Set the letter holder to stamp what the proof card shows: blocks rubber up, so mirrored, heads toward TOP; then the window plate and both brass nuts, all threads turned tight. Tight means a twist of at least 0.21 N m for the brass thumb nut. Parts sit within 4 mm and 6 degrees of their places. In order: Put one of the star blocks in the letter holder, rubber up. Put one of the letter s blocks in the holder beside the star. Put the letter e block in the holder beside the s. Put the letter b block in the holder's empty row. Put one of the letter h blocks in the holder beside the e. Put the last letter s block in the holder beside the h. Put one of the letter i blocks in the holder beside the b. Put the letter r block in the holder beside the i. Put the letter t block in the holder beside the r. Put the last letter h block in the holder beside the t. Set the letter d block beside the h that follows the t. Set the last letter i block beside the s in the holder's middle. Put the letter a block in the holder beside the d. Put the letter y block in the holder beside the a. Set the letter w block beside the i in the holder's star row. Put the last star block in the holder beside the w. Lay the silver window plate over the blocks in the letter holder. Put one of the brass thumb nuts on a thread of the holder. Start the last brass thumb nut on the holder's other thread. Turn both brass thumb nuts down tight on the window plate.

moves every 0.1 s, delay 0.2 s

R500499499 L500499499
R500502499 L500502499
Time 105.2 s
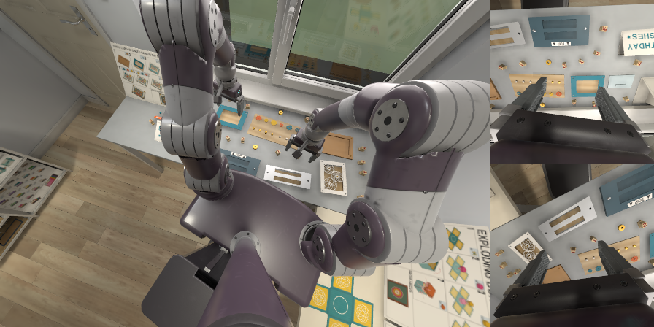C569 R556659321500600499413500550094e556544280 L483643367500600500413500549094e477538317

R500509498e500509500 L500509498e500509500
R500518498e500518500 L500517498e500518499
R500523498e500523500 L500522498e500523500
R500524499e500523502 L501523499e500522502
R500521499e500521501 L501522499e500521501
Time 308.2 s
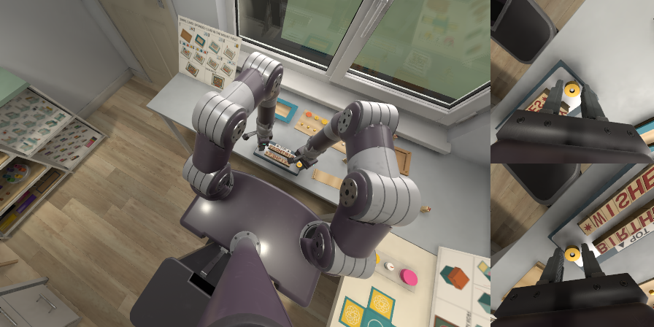C569 R569702324500600500439500579036e565578303 L520701352500600500478500597036e509577336

R500499499500440500500 L500499499500441500500
R500499499500440500500 L500499499501440500500
R500499499500440499500 L499499499501440500500
R500499499500441499500 L500499499500441500500
R500499499500440500500 L500499500500440500500
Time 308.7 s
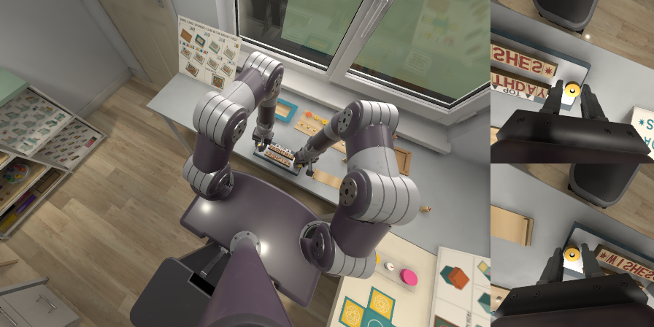C569 R569702324500600500402500479036e565578303 L520701352500600500402500522036e509577336

R500500499500440500500 L500499500500440500500
R500500499500440500500 L500499499500440500500
R499499499500440499500 L500499499500440501500
R500499499500440499500 L500499499501440501500
R500499499500441500500 L499499499501441500500
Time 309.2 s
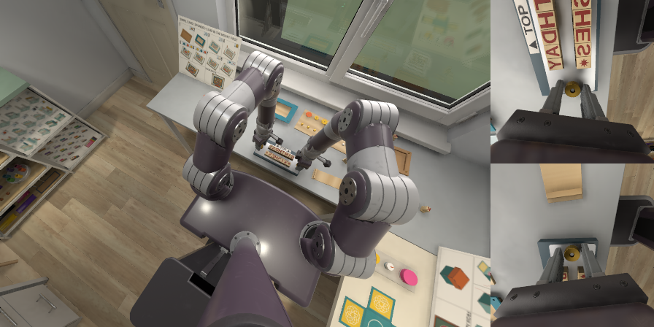C569 R569702324500600500476500403036e566578303 L520701352500600499437500422036e509577336

R500499499500441500500 L500499499501441500500
R500499500500447500500 L500500499500447500500
R500499500500460500486 L500500499500460500486
R500500500500492500500 L499499499500492500500
R500499499500525500500 L500499499500525500500
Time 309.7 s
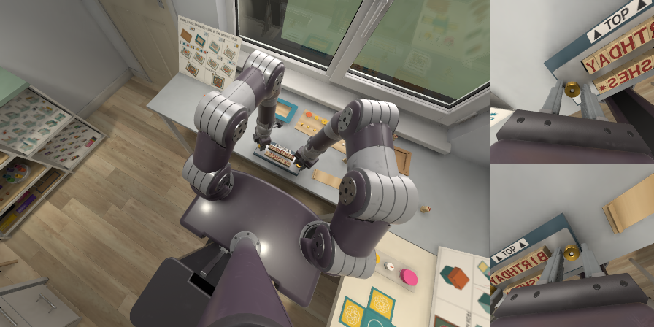C569 R569702324500600500574500433036e566578303 L520701352500600500538500408036e510577337

R500500499501547500500 L500499499500547500500
R500500499501557500500 L500499499500557500500
R500499499500560500500 L500499499500560500500
R500499499500560500500 L500499500500560499500
R500499499500561500500 L500499500499560499500
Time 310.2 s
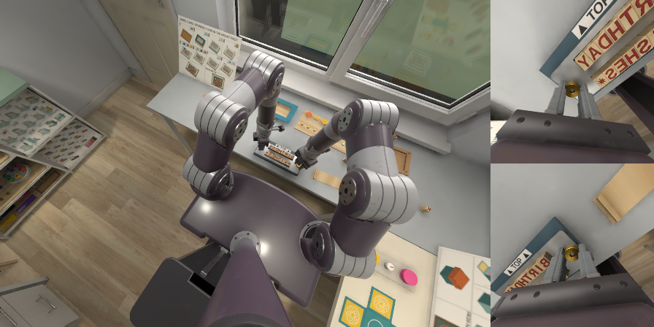C569 R569702324500600500538500407026e566578303 L520701352500600500495500400026e510577337

R500499499500560501500 L500499500500560500500
R500499499500559501500 L500499499500560500500
R500499499500560500500 L500499499500560500500
R500500499500560500500 L500499499500560500500
R500500499501559500500 L500499499499560500500
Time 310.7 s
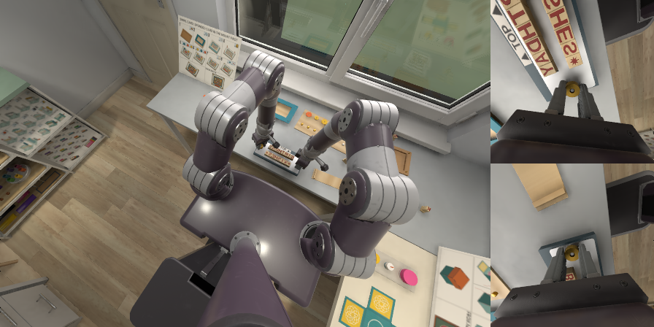C569 R569702324500600500433500426026e566578303 L520701352500600500408500461026e510577337

R500500499501560500500 L500499499499560500500
R500500499500560501500 L500499499500559499500
R500500499500560501500 L500499499500560499500
R500499499500560500500 L500499499500560500500
R500499499501560500500 L500499499500560500500
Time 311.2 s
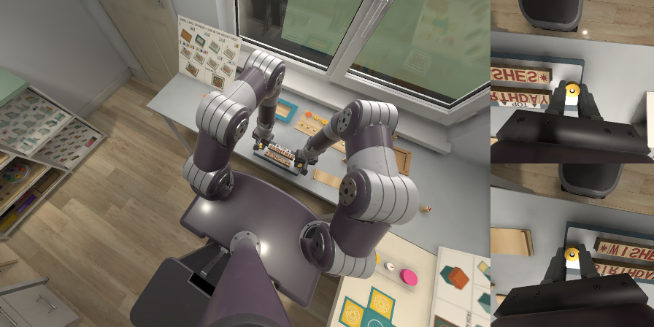C569 R569702324500600500404500527026e565578303 L520701352500600500424500565026e510577337

R500499499501561500500 L500499499499561500500
R500499499500561500500 L500499499500561500500
R500499499500559501500 L499499500500559499500
R500499499501560500500 L500499500500560499500
R500499499501560500500 L500499500500560500500
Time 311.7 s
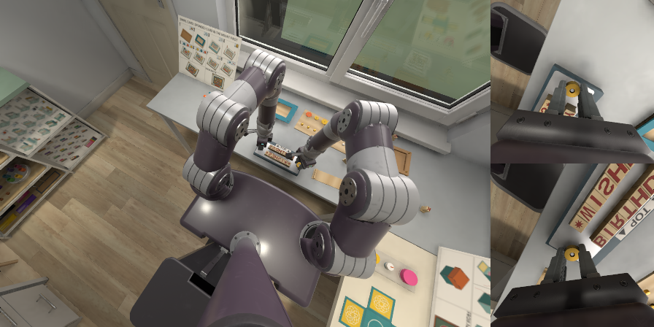C569 R569702324501600499483501599026e565578303 L520701352500600500526500596026e511577337

R499499499501560500500 L500499500500560500500
R499499499500558500500 L500499500500558499500
R500500499500552500500 L500499500500552499500
R500500499500543500500 L500499500500543499500
R500500499500525500500 L500499500501525499500
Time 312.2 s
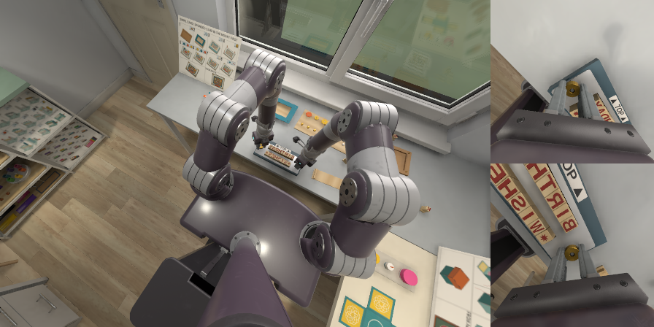C569 R569702324500600500581500559026e565578303 L520701352500600499598500519026e510577338

R500500499500509500500
L500499500500501500500
hold
hold
R500499499500483500510 L500499500501482500510
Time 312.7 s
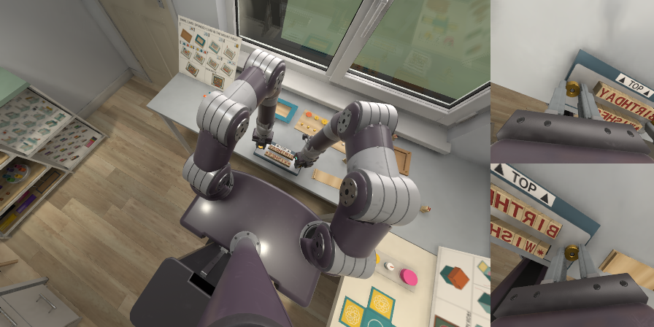C569 R569702324500600500598500522025e565578303 L520701352500600500598500478026e510577338

R500499499500464500500 L500499500501463500500
R500499499500450500500 L500499500500450500500
R499499500500444500500 L500499499500444501500
R499499499500441500500 L500499499500441501500
R500499499500440500500 L499499499500440500500
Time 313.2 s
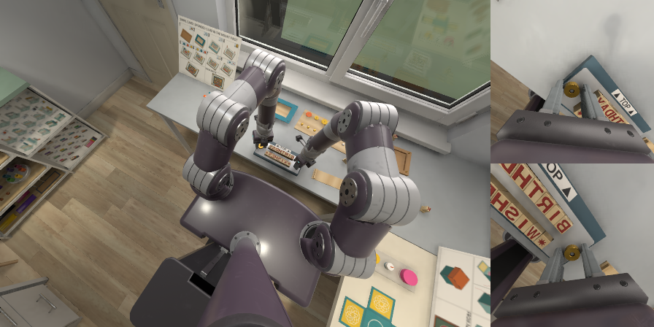C569 R569702324500600500584500554035e565578303 L520701352500600500599500513036e510577338

R500499499500441500500 L499499499500440500500
R500499499500440500500 L500499499500440501500
R500499499500440499500 L500500499500440501500
R500499500500440499500 L500499499501440501500
R500500500500440500500 L500499499501440500500
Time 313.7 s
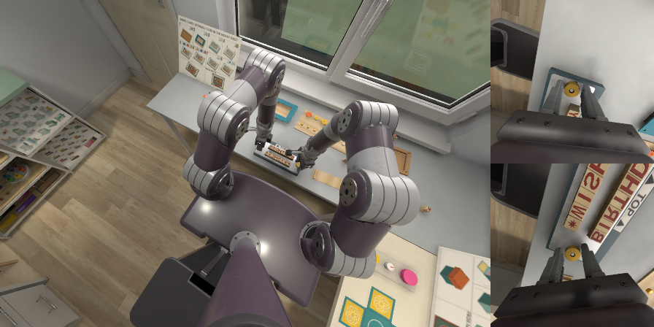C569 R569702324500600500490500600035e565578303 L520701353500600500533500594036e511576338

R500500499499439500500 L500499499500440500500
R500499499500439500500 L499500499500439500500
R500499499500440500500 L500499499500440500500
R500499499500441499500e501501501 L500499499500441500500e499501498
R500499499500441499500 L500499499500440501500
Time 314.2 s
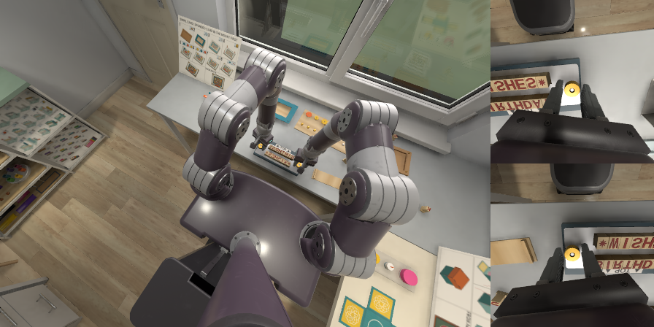C569 R569702324500600500403500523035e566578303 L520701352500600500422500562036e511576339

R499499499500440499500 L500499499500440501500
R500499500500440499500 L500499499501440500500
R500500499499440500500 L500500499501440500500
R500500499499441500500 L500499499500441500500
R500499499500440500500 L500499499500441500500
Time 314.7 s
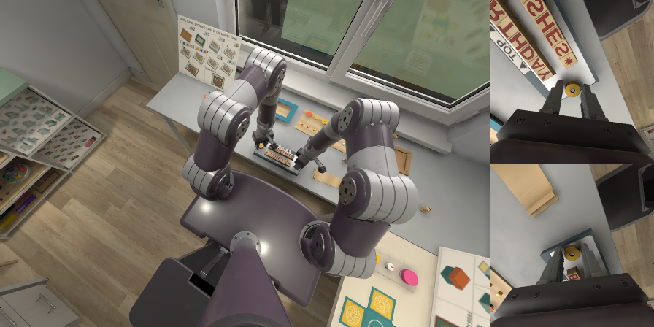C569 R569701324500600500429500430035e565577303 L520701353500600500406500467036e511576338

R500499499501440500500 L499499499500440500500
R500499499500440500500 L499499499501439501500
R500499499500442499500 L500499500501441501500
R500499500500447499500 L501499500501448500500
R499499499500460500486 L500499499500460500486
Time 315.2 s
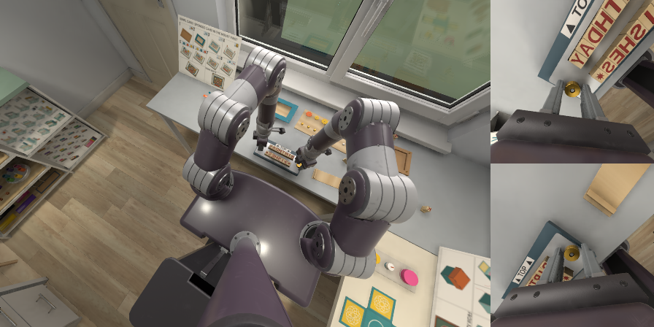C569 R569702324500600499542500409035e566577304 L520701352500600500500500400036e511576339

R499499499500492500500 L500499499500492500500
R500500499501525500500 L500499499500526500500
R500500499501547500500 L500499500500547499500
R500500499500557501500 L500499500500556499500
R500500499500560501500 L500499500500560500500
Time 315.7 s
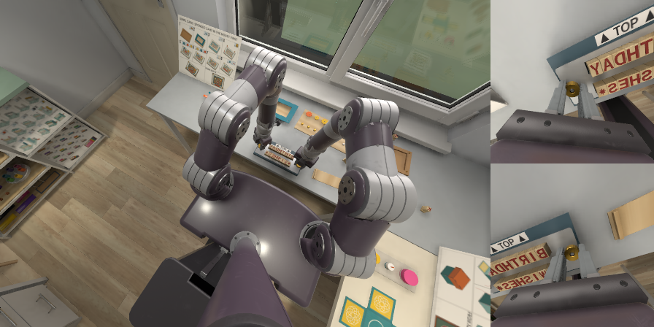C569 R569702324501600500572500431026e565577304 L520701352500600500536500407026e511576339

R500500499500560500500 L500499500500561500500
R500500499500560500500 L500499500500560499500
R500500499500561500500 L500499500500560499500
R500499499500560500500 L500499500500560500500
R500499499500560500500 L500499500500560500500
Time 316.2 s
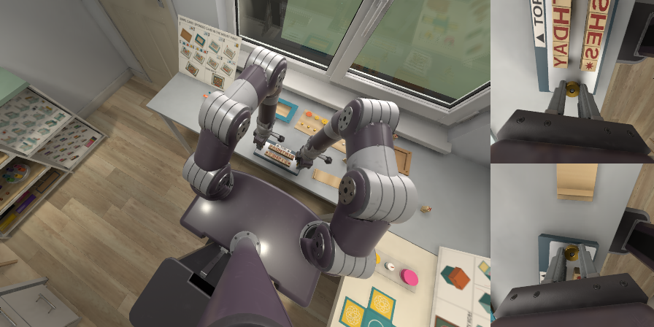C569 R569702324500600500472500404026e566577304 L520701352500600500434500425026e511576339

R500499499500560500500 L500499500500560500500
R500499499501560500500 L500499500500560500500
R500499499501560500500 L500499500500560499500
R500499499501560501500 L500499500500560499500
R500499499501560501500 L500499500500560500500
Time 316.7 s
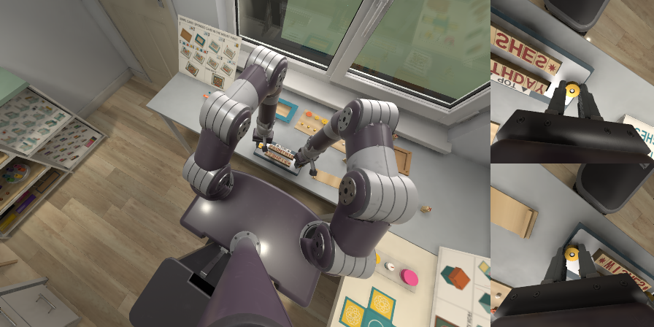C569 R569702324501600500401501483025e565577303 L520701352500600500404500527026e512576339

R500499499500560500500 L500499500500559500500
R500499499500560500500 L500499500500559500500
R500499499501560501500 L500499500500560500500
R500499499501560501500 L500499500500560499500
R500500499500560500500 L500499500500560499500
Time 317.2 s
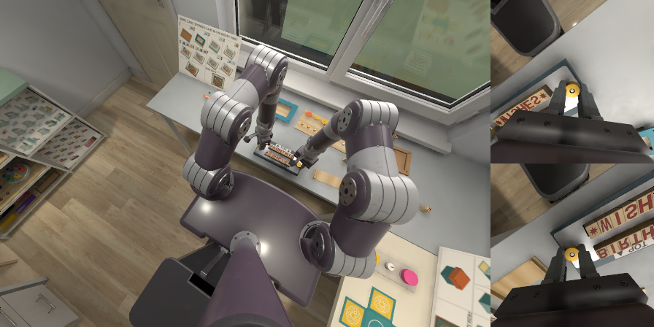C569 R569702324501600500433501574025e565578303 L520701352500600500471500596026e512576340

R500500499500560500500 L500499500500560500500
R500500499501560500500 L500499500500560500500
R500500499501560500500 L500499500500560499500
R500500499500558500500 L500499500500558499500
R500499499500553500500 L500499500500552500500
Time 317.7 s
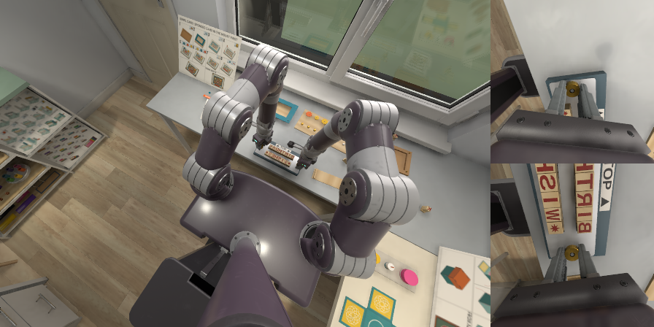C569 R569702324500600500538500592025e565578303 L520701352500600500574500567026e512575341

R500499499500540500510 L500499500500540500510
R500499499500508500500 L500499500500508500500
R500499499500475500500 L500499500501475500500
R500499500500453500500 L500500499501453500500
R500499499500443500500 L500499498501443500500
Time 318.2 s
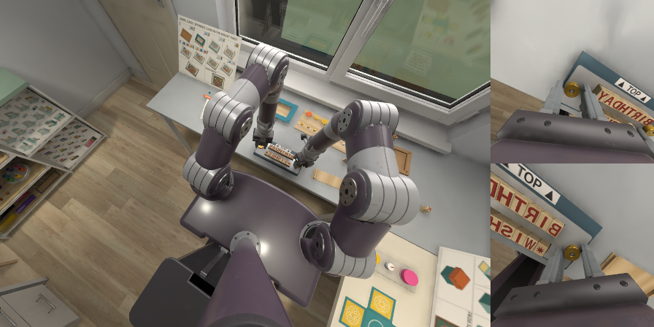C569 R569702324500600499594500533035e565578303 L520701353500600499599500490036e512575341

R499499499500441500500 L499499499500441500500
R499500499500440500500 L499499499500440500500
R500500499500440500500 L500500499500439501500
R500499499500440500500 L500499499500439501500
R500499499500440500500 L500499499500440500500
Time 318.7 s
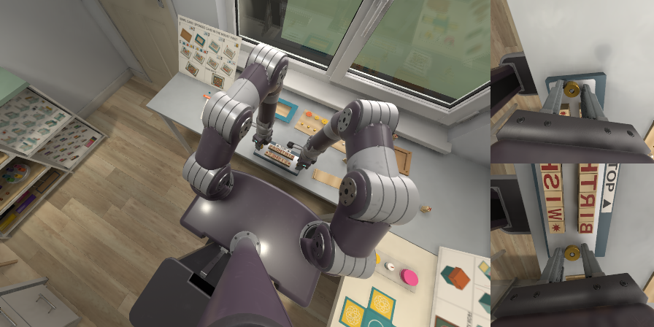C569 R569702324500600500534500594035e565578303 L520701353500600500571500571036e512575341

R500499499500440500500 L500499499501440500500
R500499499500440499500 L500499499500440501500
R500499499500440499500 L500499499500441501500
R500500500500440500500 L500500499501441500500
R500500500499440500500 L500500499501440500500
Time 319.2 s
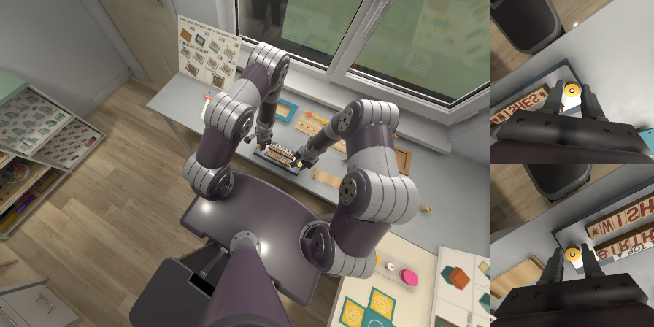C569 R569702324500600500423500563035e565577303 L520701352500600500456500590036e513575341

R500499499500440499500 L500499500500440501500
R500499499500441499500 L500499500500440501500
R500499499500440500500 L499499499500440501500
R499499499500440500500 L499499499501440500500
R500499499500440499500 L500499499501440501500
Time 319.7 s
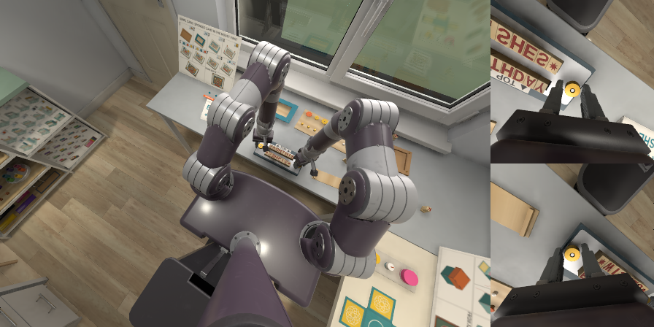C569 R569702324500600500409500458035e565577304 L520701353500600499400500500036e514575342

R500499499500440499500 L500499499501440501500
R500499499500440500500 L500499499500441501500
R500500499500440500500 L500499500500441501500
R500499500500440499500 L500499500501440501500
R500499499500442499500 L500499499501442501500
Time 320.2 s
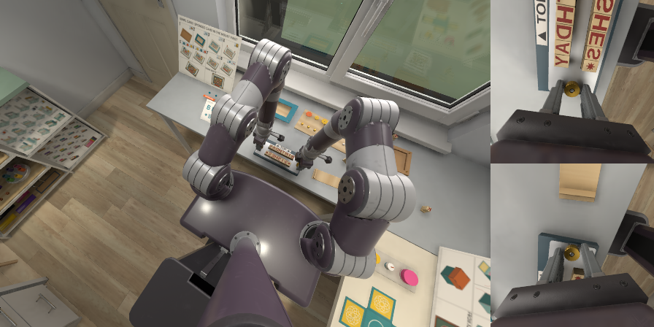C569 R569702324500600500498500400035e566577304 L520701352500600499456500410036e514575344

R499499499500448500500 L500499499500449501500e500500500
R500499499500457500500 L500500499500458501500
R500499499500475500500 L500500499500475501500
R500500499500492500500 L500499499500491501500e484506476
R500500499500499500500 Le484506475
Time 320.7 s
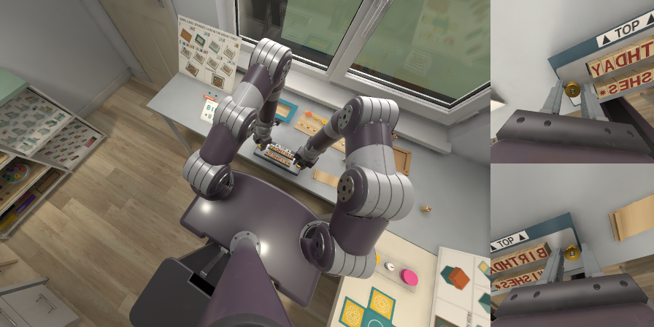C569 R569702324500600500583500445035e566577305 L520701353500600500552499414036e515575344

Le484506475
L500499499500501500500
hold
R499499500500503500486 L499500499500503500486
R499499500500517500500 L499500499500517499500
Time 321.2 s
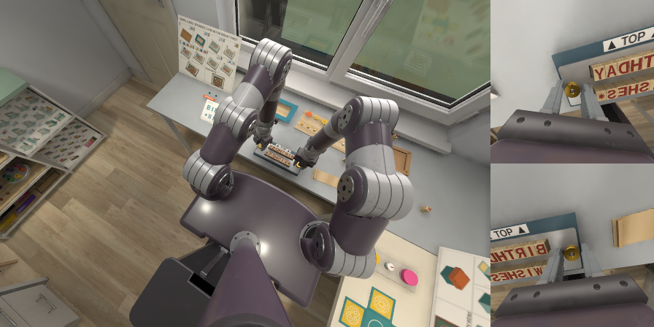C569 R569702324500600500587500451035e566577305 L520701352500600499557499418036e515575344

R500498499500532500500 L500500498500533499500
R500498499501546500500 L500500499500547499500
R500498499501555500500 L500500499500555499500
R500498499500560500500 L500500499500560499500
R500498499500560500500 L500500499500561498500
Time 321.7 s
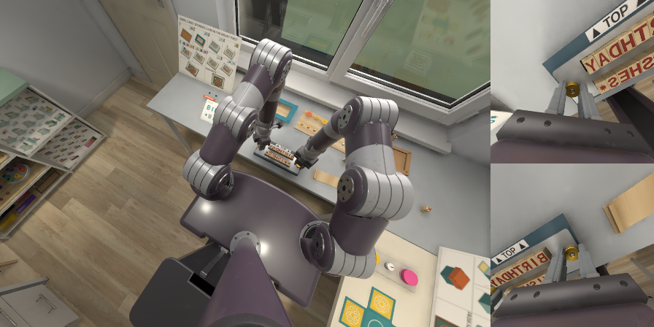C569 R569702324500600500559500419026e566577305 L520701352500600499518499402026e515575344

R500498499500560501500 L500500499500561498500
R500498499500560501500 L500500499499560499500
R500498499500560500500 L500500499499560499500
R500499499500560500500 L500500499499560499500
R500499499500560500500 L500500499499560498500e499502497
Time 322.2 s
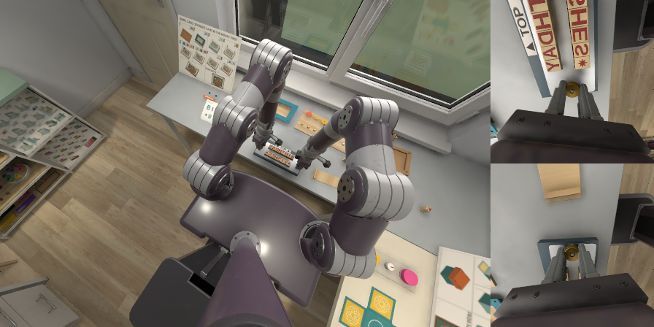C569 R569702324500600500453500412025e566577305 L520701352500600500419500441026e515575344

R500499499500560500500 L500500499499560498500e498501500
R500499499501561500500 L500500499499567499500e497501500
R500499499501560500500 L500500499500574499500e499501500
R500499499500560500500 L500500499500578499500e499501500
R500499499500560501500 L500500499500568499500e499501500
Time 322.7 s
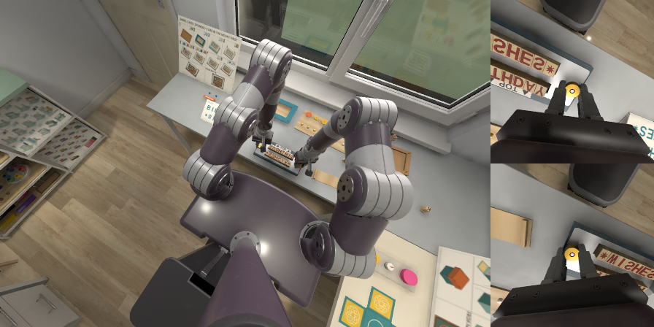C569 R569703324500600500400500503025e566578305 L520702352501600500405501533026e515575345

R500499499501560501500 L500500499500561499500
R500499499501560500500 L500500499500560499500
R500499499501561500500 L500500499501560499500
R500499499501560500500 L500500499501559499500
R500499499501560500500 L500500499501560499500
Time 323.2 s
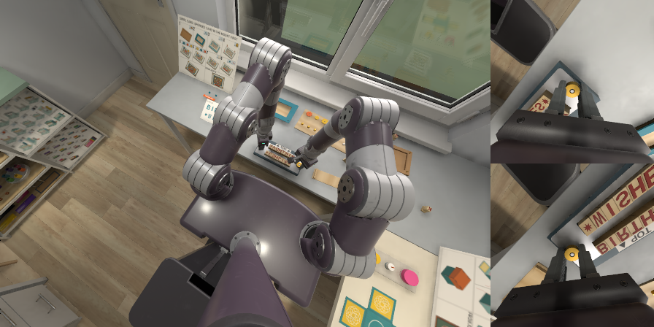C569 R569702324500600500459500591025e566577305 L520701352501600499504501600026e514575344

R500499499501560500500 L500499499501560499500
R500499499501560500500 L500499499500560499500
R500499499501559500500 L500499499500558499500
R500499500501553500500 L500499499500552499500
R500499500501543500510 L500499499500542499510
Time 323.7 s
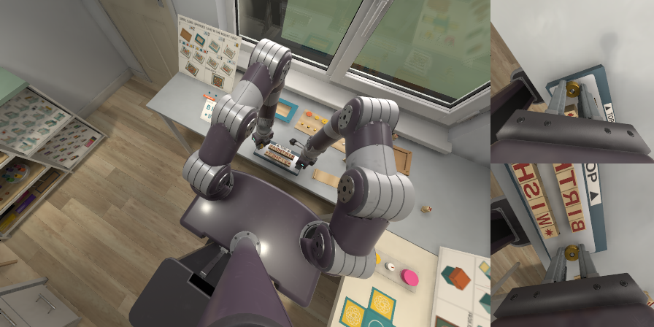C569 R569702324500600500565500576025e565577304 L520701352501600499592500539026e514575344

R500499500500512500500 L500499499500512499500e499501501
R500499499500479500500 L500499499500479500500e500501502
R500499499500458500500 L500499500500457500500e500501501
R500499499500448500500 L500500499500448500500e500501501
R499499499500444500500 L500499499500444501500
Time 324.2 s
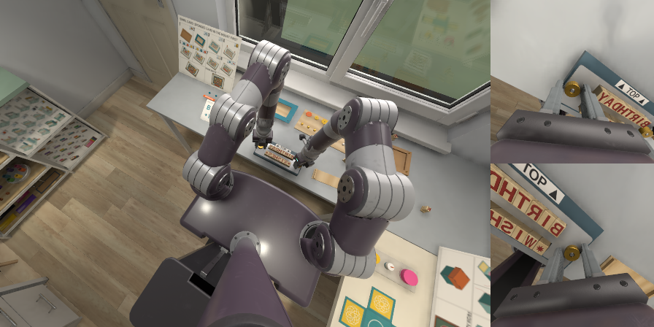C569 R569703324500600500590500543035e566578305 L520702352501600499600499498036e514576344

R499499499500444500500e500501497 L500499499500444501500e501500502
R500500499500444500500 L500500499500444501500e500501500
R500499499500444500500 L500499499500445501500e499501500
R500499499500444500500 L499499498499445501500e499501501
R500499499500444499500 L499500498499444500500e499501500
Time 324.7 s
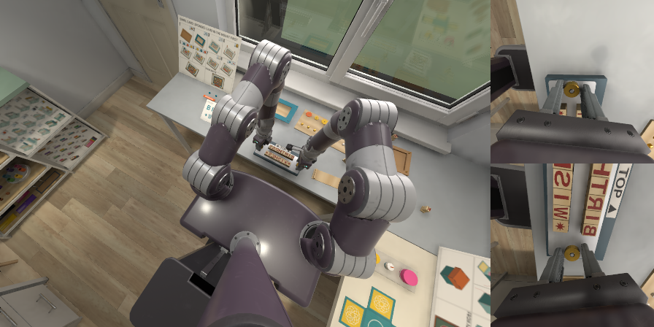C569 R569702324500600500512500599035e566578304 L520702352501600500554500584036e514576344

R500499499500444499500 L499500499500443500500e500500500
R500499499500445500500 L499499499500444501500e500501500
R500500499499445500500 L500499499499445501500e500500501
R500500499499444499500 L500500499499445501500e500501500
R500499500500443500500 L500499499500443501500e499500500
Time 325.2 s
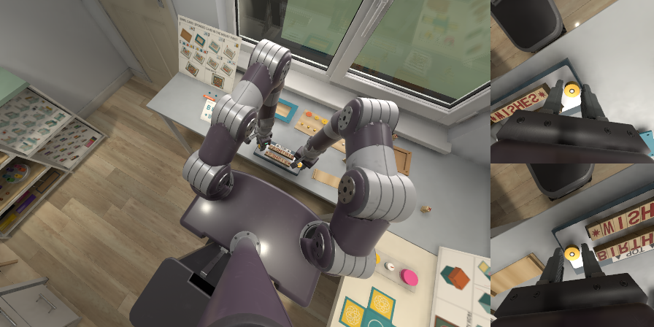C569 R569702324500600500420500560035e566578304 L520702352501600500454501589036e514575344

R499499500500444500500 L500499499500443500500e499500500
R500499499500444500500 L500499499500443500500e499500500
R500499499500444499500 L500499499500444501500
R500499499500444499500 L500499499500444501500e500500501
R500500499500444500500 L499500499499445501500
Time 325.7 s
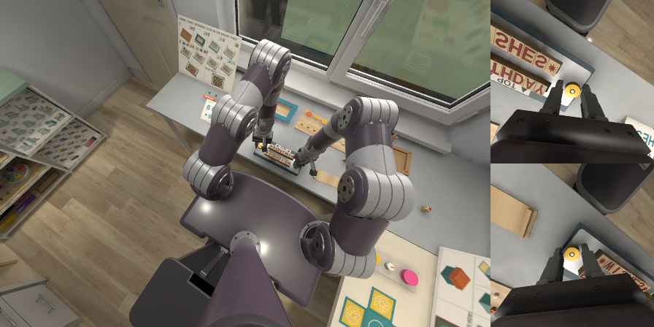C569 R569702324500600500404500471035e566577305 L520702352501600499401501516036e514575344

R500499499500444500500 L500499499499445500500e499501500
R500499499500445500500 L500499499500446501500e499501499
R499499499500450499500 L500499499500451501500e500501498
R500499499500459499464 L500499499500459500464e499501498
R500499499500475500500 L500499499499474500500e495502494
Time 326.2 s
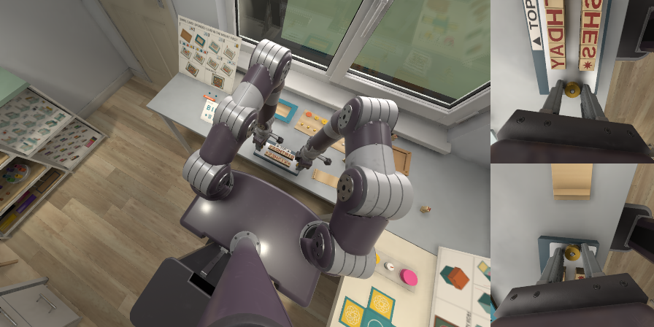C569 R569703324500600500488500401035e566578305 L520702352501600500445500416036e515576345

R500499500500491500500 L499499499e496502495
Le496502495
Le496502495
Le497502495
R500499499500502500500 L500500499499502501500e496502495
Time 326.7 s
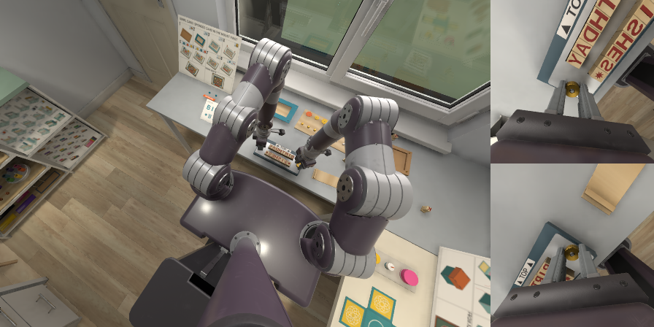C569 R569702324500600500527499404027e566577305 L520701352501600500482500402026e514575345

R500499499500512500500 L500500499499512501500e496503494
R500499499500526500500 L500500499499526500500
R500499499501542500500 L500500499499542500500e500502501
R500499499501553500500 L500500499500554500500e501502502
R500499499500558500500 L500500499500558500500e499502500
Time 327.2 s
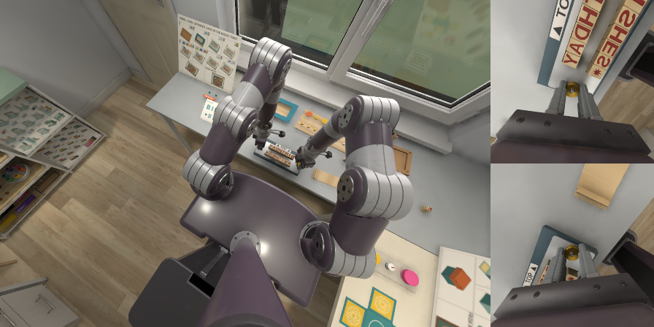C569 R569701324500600500508499400027e565576305 L520701352501600500464501407025e514574344

R500499499500560501500 L500500499500560500500e498501499
R500499499501560501500 L500500499500560499500e499501500
R500499499500560500500 L500500499500560499500e499501500
R500499499500559500500 L500500499500560499500
R500499499500560500500 L500500499500561499500
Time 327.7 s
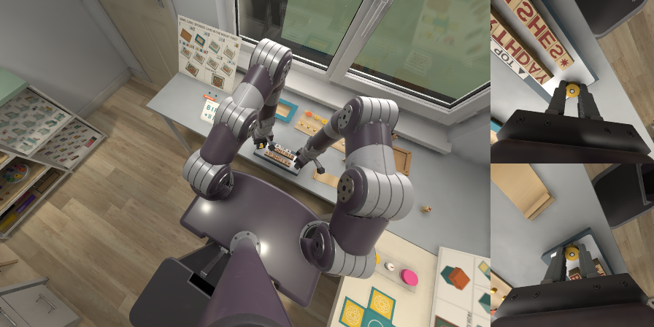C569 R569702324500600500423500436026e566577305 L520701352501600500403500476025e515575344

R500499499501560500500 L500500499500560499500
R500499499501560501500 L500500499500560499500
R500499499500560501500 L500500499500560499500
R500499499500559501500 L500500499500559499500
R500499499501551500500 L500500499500551499500
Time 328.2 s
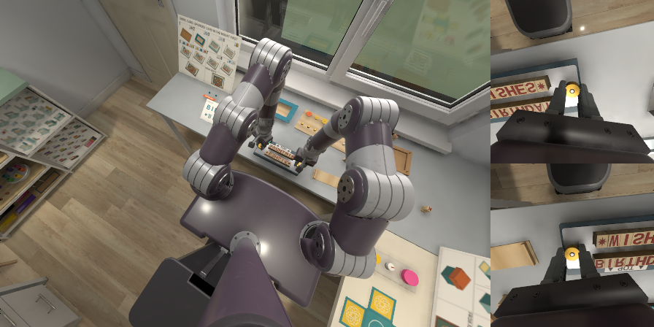C569 R569702324500600500414500550026e566577305 L520701352500600500445501583025e515575344

R500499499501542500500 L500500499500542499500
R499499499500536500500 L500500499500536499500
R499499499500534500500 L500500499500534499500
R500499499500497500500 L500499499500497500500
hold
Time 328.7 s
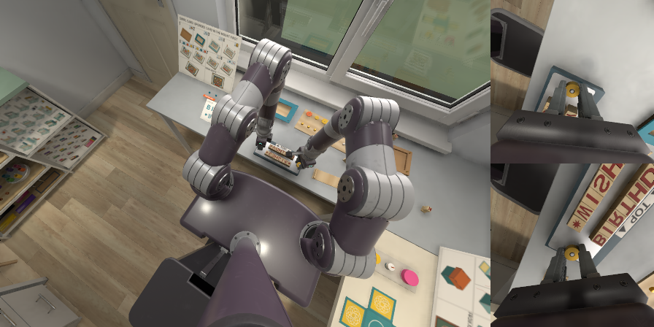C569 R569702324500600500485500599026e566577305 L520701352500600500529500596025e514575344

hold
hold
hold
R499499499500509500500
R499499499501517500500
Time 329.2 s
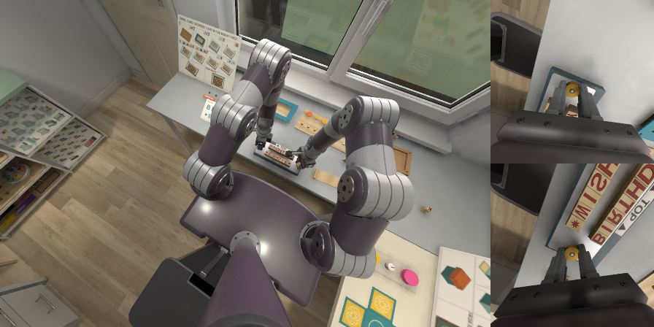C569 R569702324500600500482500598025e566577305 L520701352501600500527500596025e514575344

R499499499501520501500
R500499499500497500500 L499499499500500500500
hold
hold
hold
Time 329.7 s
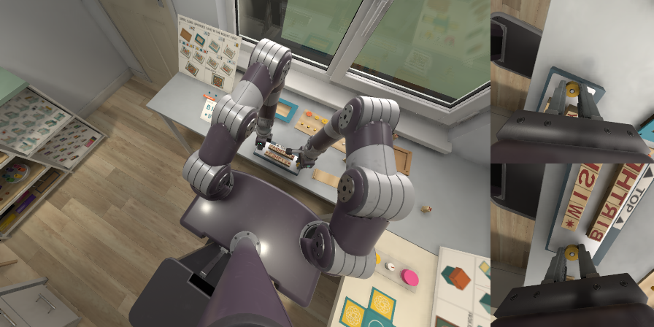C569 R569702324500600500492500600025e566577305 L520701352501600500527500596025e514575344

hold
R499499499500502500500 L499499499500503500500
R499499499500504500500 L499499499500505500500
R499499499500506500500 L499499499500506500500
R500499499500506500500 L500499499500506500500
hold
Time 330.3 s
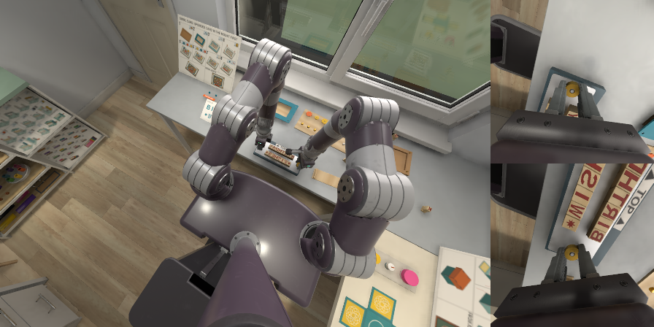C569 R569702324500600500494500600025e565577305 L520701352500600499530500595025e514575344

hold
hold
R499499499500502500513 L499499499500502500513
hold
hold
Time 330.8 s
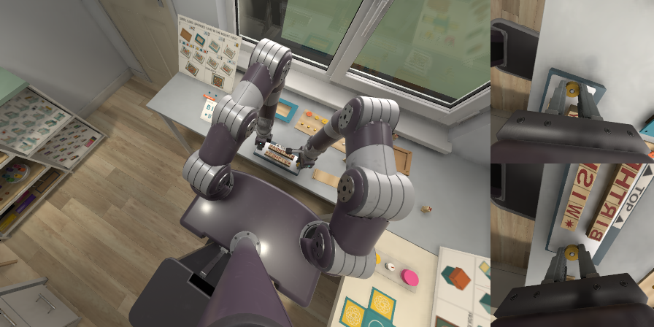C569 R569702324500600500498500600025e566577305 L520701352500600499533500594026e514575344

hold
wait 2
R500498500 L500498499
R500493499e501494500 L500493499e500495500
R500486499e501487501 L500486499e500488500
R500480499e500481500 L500480498e500482500
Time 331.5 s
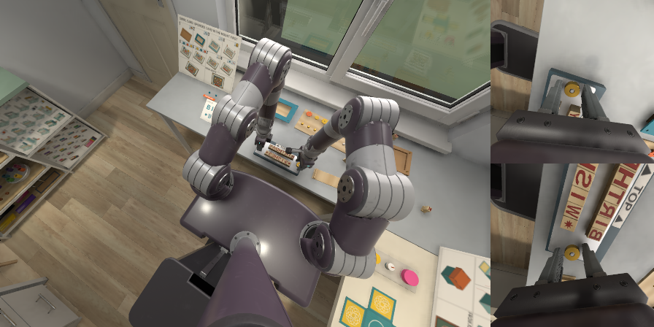C569 R569701324500600499499501600038e565577305 L520701352500600499535500594038e514575344

R500475499e500477498 L500475498e499477499
R500475499e500477499 L500475499e499477500
R500476499e500477500 L499476499e499478500
R500479499e500480501 L499479499e499480501
R500479500e500480501 L500479499e500480500
